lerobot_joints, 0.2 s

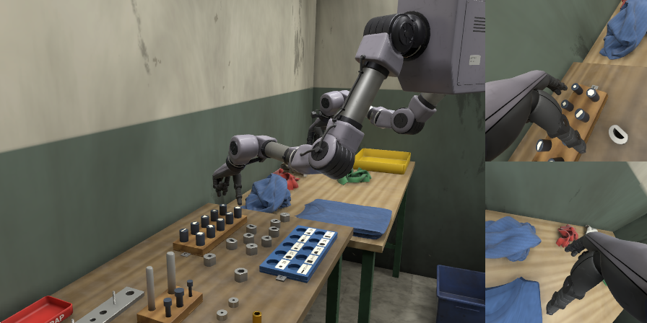R joints 31 -10 76 163 78 -167, 623 -92 207, -13 -1 -99, 97 -19 -12, 96, tips 15 -12 123, 26 105 124, 5 106 125, -16 106 122, -40 102 103. L joints -3 29 94 27 -54 3, 470 440 123, 0 0 -100, -100 0 0, 96, tips 15 12 123, 26 -105 124, 5 -106 125, -11 -40 66, -27 -38 59. Torso joints 678. Base. Camera -702 1149 585, 82 -53 -24, -54 -84 0
{"right_j1.pos": 30.6, "right_j2.pos": -9.8, "right_j3.pos": 75.6, "right_j4.pos": 162.8, "right_j5.pos": 77.5, "right_j6.pos": -167.5, "right_grip.pos": 100, "right_thumb_x.pos": 15.0, "right_thumb_y.pos": -12.1, "right_thumb_z.pos": 123.1, "right_index_x.pos": 25.9, "right_index_y.pos": 105.4, "right_index_z.pos": 124.4, "right_middle_x.pos": 5.0, "right_middle_y.pos": 106.3, "right_middle_z.pos": 125.3, "right_ring_x.pos": -16.1, "right_ring_y.pos": 106.2, "right_ring_z.pos": 121.7, "right_little_x.pos": -39.7, "right_little_y.pos": 102.0, "right_little_z.pos": 103.2, "left_j1.pos": -3.1, "left_j2.pos": 28.9, "left_j3.pos": 94.4, "left_j4.pos": 27.3, "left_j5.pos": -53.8, "left_j6.pos": 2.6, "left_grip.pos": 100, "left_thumb_x.pos": 15.0, "left_thumb_y.pos": 12.3, "left_thumb_z.pos": 123.0, "left_index_x.pos": 25.9, "left_index_y.pos": -105.4, "left_index_z.pos": 124.4, "left_middle_x.pos": 5.0, "left_middle_y.pos": -106.2, "left_middle_z.pos": 125.3, "left_ring_x.pos": -11.3, "left_ring_y.pos": -40.0, "left_ring_z.pos": 66.3, "left_little_x.pos": -27.1, "left_little_y.pos": -37.7, "left_little_z.pos": 59.4, "t1.pos": 678.3, "forward.pos": 0.0, "left.pos": 0.0, "turn_left.pos": 0.0}

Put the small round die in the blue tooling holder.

{"right_j1.pos": 30.5, "right_j2.pos": -9.8, "right_j3.pos": 75.7, "right_j4.pos": 162.7, "right_j5.pos": 77.5, "right_j6.pos": -167.5, "right_grip.pos": 100, "right_thumb_x.pos": 15.0, "right_thumb_y.pos": -12.0, "right_thumb_z.pos": 123.1, "right_index_x.pos": 25.9, "right_index_y.pos": 105.4, "right_index_z.pos": 124.4, "right_middle_x.pos": 5.0, "right_middle_y.pos": 106.3, "right_middle_z.pos": 125.3, "right_ring_x.pos": -16.1, "right_ring_y.pos": 106.2, "right_ring_z.pos": 121.8, "right_little_x.pos": -39.7, "right_little_y.pos": 102.0, "right_little_z.pos": 103.2, "left_j1.pos": -5.9, "left_j2.pos": 30.5, "left_j3.pos": 96.2, "left_j4.pos": 28.1, "left_j5.pos": -52.6, "left_j6.pos": 3.7, "left_grip.pos": 100, "left_thumb_x.pos": 15.0, "left_thumb_y.pos": 9.8, "left_thumb_z.pos": 123.5, "left_index_x.pos": 25.9, "left_index_y.pos": -102.9, "left_index_z.pos": 124.9, "left_middle_x.pos": 5.0, "left_middle_y.pos": -103.2, "left_middle_z.pos": 125.3, "left_ring_x.pos": -11.1, "left_ring_y.pos": -39.4, "left_ring_z.pos": 66.9, "left_little_x.pos": -26.7, "left_little_y.pos": -37.8, "left_little_z.pos": 59.3, "t1.pos": 678.3, "forward.pos": -0.3, "left.pos": 0.0, "turn_left.pos": 0.0}
